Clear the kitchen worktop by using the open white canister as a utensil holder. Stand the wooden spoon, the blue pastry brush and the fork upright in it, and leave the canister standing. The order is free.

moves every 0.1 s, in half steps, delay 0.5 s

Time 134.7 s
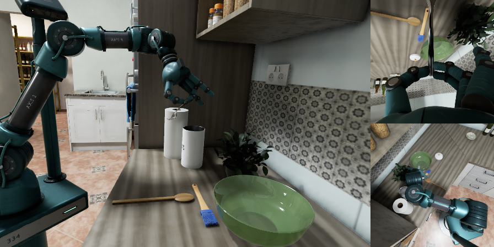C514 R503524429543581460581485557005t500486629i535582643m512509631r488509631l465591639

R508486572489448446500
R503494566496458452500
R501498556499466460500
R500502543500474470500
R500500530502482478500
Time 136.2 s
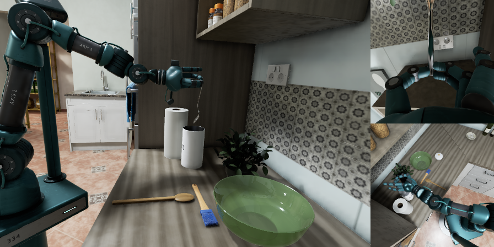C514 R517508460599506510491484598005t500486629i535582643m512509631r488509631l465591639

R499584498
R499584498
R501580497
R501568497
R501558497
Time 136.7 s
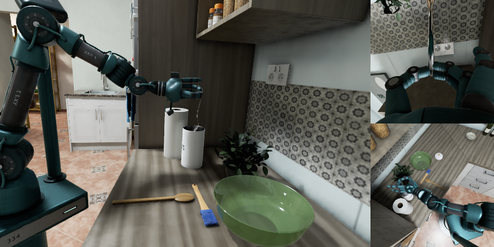C514 R517521460599506510491484598005t500486629i535582643m512509631r488509631l465591639

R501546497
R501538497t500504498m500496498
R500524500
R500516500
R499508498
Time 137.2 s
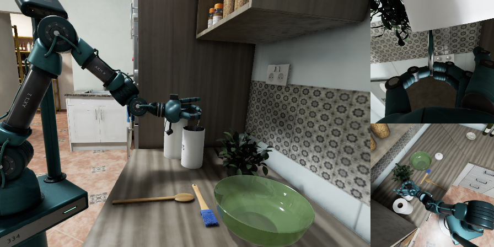C514 R517542459599506510491484598005t500486629i535582643m512509631r488509631l465591639

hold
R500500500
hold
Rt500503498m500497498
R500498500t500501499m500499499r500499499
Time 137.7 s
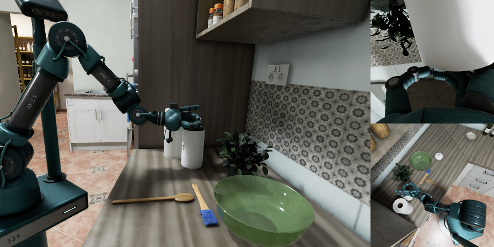C514 R517549459599506510491484598005t500486629i535582643m512509631r488509631l465591639

Rt500499500m500501500r500501500
R498498501
R497498499t500498500m500502500r500502500
R497496499m500502500
Rt500496500i500507496m500505500r500505500l500504497
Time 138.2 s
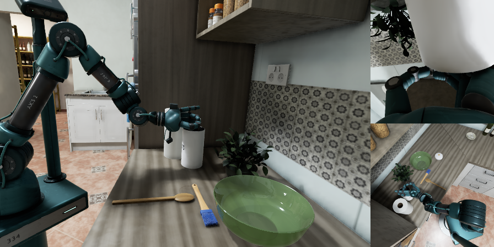C514 R517549459599506510491484598005t500486629i535582643m512508631r488509631l465591639

R498496501t500494500i500512493m500508500r500507500l500507494
R498494501t500491500i500513492m500510500r500510500
R495488498501500502500t500491501i500512492m500509500r500509500l500508494
R491480493502502504500t500494500i500510493l500506495
R488470481504506509500i500507494
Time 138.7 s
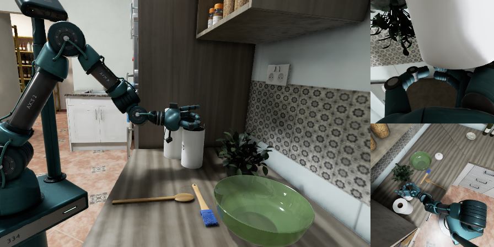C514 R516549458599506510491484598008t500484629i535582643m512510631r488510631l465591639

R487468469506508519500t500499499l500502498
R489476453511512532500i500502498
R489492442516514543500i500502498l500501499
R485508437519516551500
R476518436520516554500
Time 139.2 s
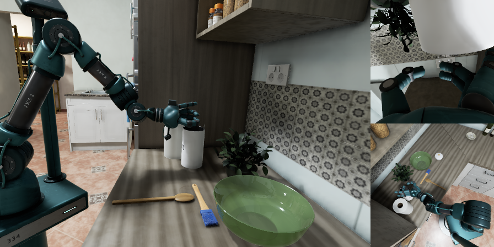C514 R515545457599508509493484598027t500476629i535600632m512521631r488521631l465601631

R466530434521516556500
R459538432523518556500i500503498
R459548431523524551500
R459558432523528547500i500504496
R463568435523530540500i500503497
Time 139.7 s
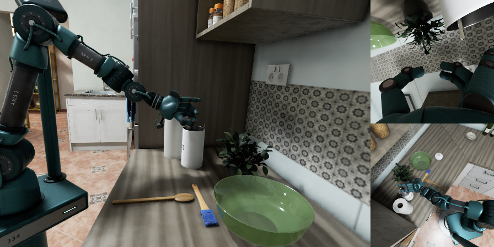C514 R511544443591541500512472595029t500475628i535598633m512522631r488522631l465602629

R464574439521532535500
R472582447519534531500
R478586453517536530500
R495590461514538533500
R512590471511540539500
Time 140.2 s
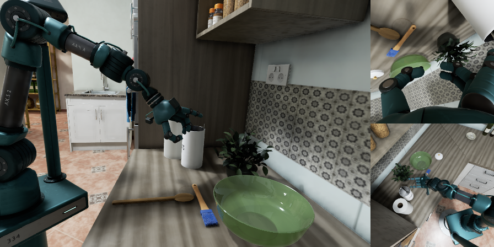C514 R501555427567575497542466584029t500475628i535600631m512522631r488522631l465602629

R533578486510542541500
R549552497512542540500
R559524508513538536500
R565506512512532530500
R557504513510522520500
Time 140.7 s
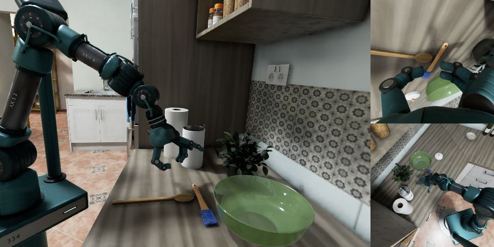C514 R495579413536593494578473556029t500475628i535602629m512522631r488522631l465602629

R548514511506512510500
R532516509502504504500
R520514507501502502500
R509506505
hold
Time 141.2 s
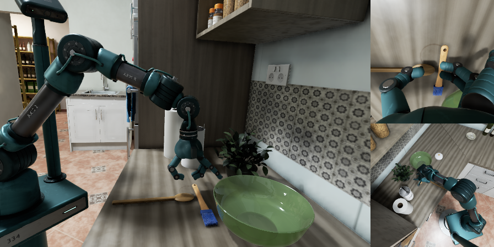C514 R508589413503600498597497524029t500475628i535602629m512522631r488522631l465602629

hold
hold
R499510503
R498520505
R499526507
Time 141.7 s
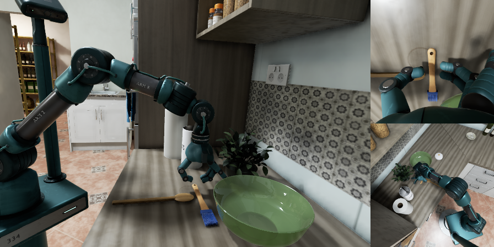C514 R514592415499600500598501520029t500475628i535602629m512522631r488522631l465602629

R498528505
R499526503
R500520500
R500516500
R500514500
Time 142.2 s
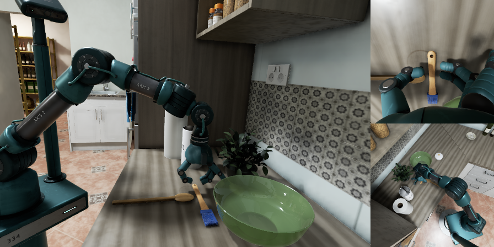C514 R514594416500600500598500520029t500475628i535602629m512522631r488522631l465602629

R500510500
R500506500
hold
Rm500501500r500501500
hold
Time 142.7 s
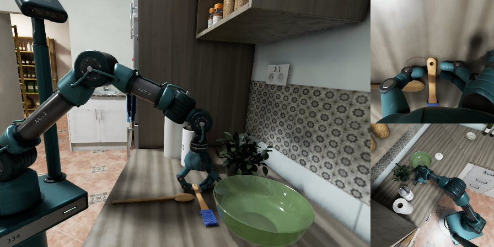C514 R514600416500600500598500520029t500475628i535602629m512522631r488522631l465602629

hold
Rt500504500m500497500r500497500
Rt500505500m500495500r500496500
hold
Rt500504500m500496500r500496500
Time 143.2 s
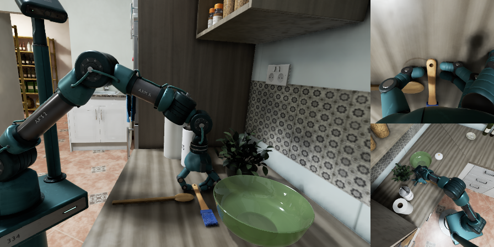C514 R514601416500600500598500520028t500475628i535602629m512522630r488522630l465602629

Rm500496500r500496500
Rt500503500m500496500r500496500
Rt500503500m500496500r500496500
Rt500504500m500496500r500496500
Rt500504500m500496500r500496500
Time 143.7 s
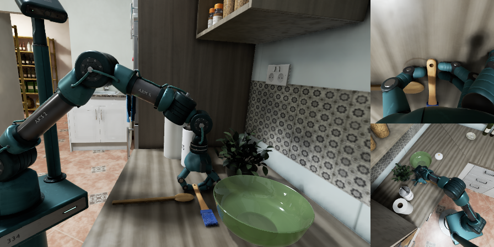C514 R514601416500600500598500520022t500478628i535602629m512518630r488519630l465602629

Rt500499500m500500501r500500501
Rt500504497i500498502m500497498r500497498l500498502
Rt500508495i500494505m500494496r500493496l500495504
Rt500512493m500491495r500491495l500494505
Rt500511494i500494505l500494505
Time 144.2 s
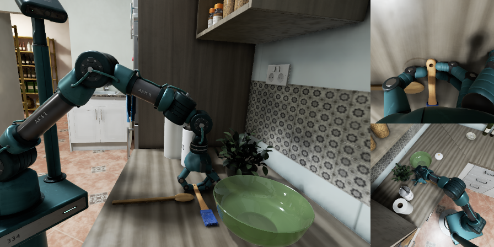C514 R514601416500600500598500520014t500481628i535602629m512513630r488514630l465602629

R500498500t500512494i500494505m500491496r500491496l500494505
R500492500i500494505m500490496l500494505
R498482501i500494505r500490496l500494505
R498472501i500494505m500490495l500494505
R500466500i500493505l500493505
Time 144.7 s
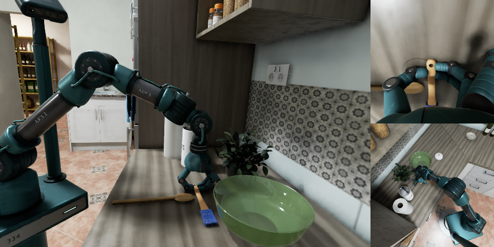C514 R514601417500600500598500520011t500483627i535600631m512512629r488512629l465600631

R502462499
R502466499
Rl500497502
R500496500l500497502
hold
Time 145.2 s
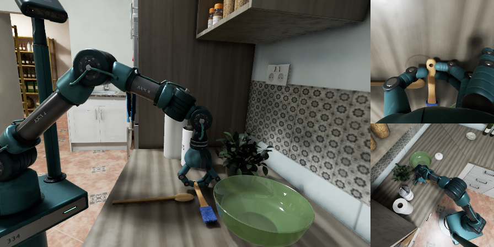C514 R514597417500600500598500520010t500483628i535593637m512512630r488512630l465593637

hold
R486492497499502498500
R470486495501502497500
R449484497506504493500
R435488505511506491500
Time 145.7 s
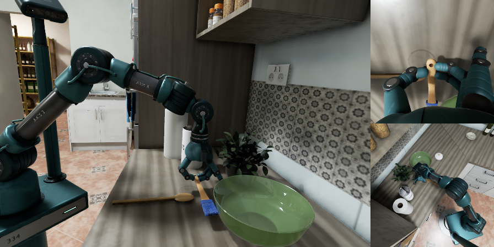C514 R514591416500600500598500520010t500483628i535585642m512512630r488512630l465587641

R421478519518512486500
R419468535525516483500
R435444546533522480500
R460422551537524480500
R483404548536524483500
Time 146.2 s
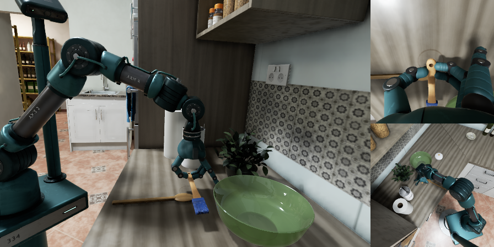C514 R508589416502600502598498518010t500483628i535585642m512512630r488512630l465586642

R501400545535520486500
R510398541535520486500
R514402540533520486500
R517402543536518487500
R518404544538518487500
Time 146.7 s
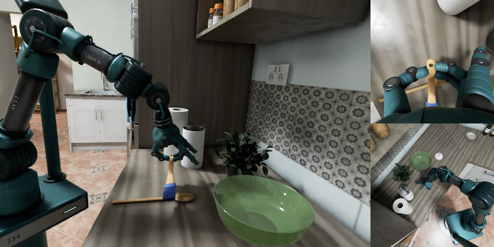C514 R491575427522594526597478497010t500483628i535585642m512512630r488512630l465586642

R522406547540520488500
R523408551543520489500
R527410550546520490500
R529410551548520491500
R534414551548518491500
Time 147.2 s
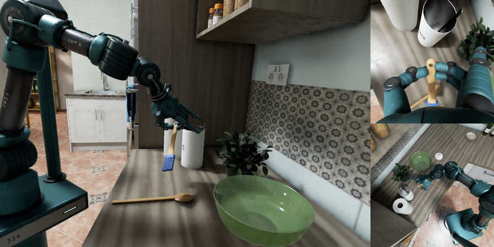C514 R494548439540578547591471471010t500483628i535585642m512512630r488512630l465586642

R536416552546518492500
R540426555546518492500
R540438555546516490500
R537460548541514490500
R532476541536512492500
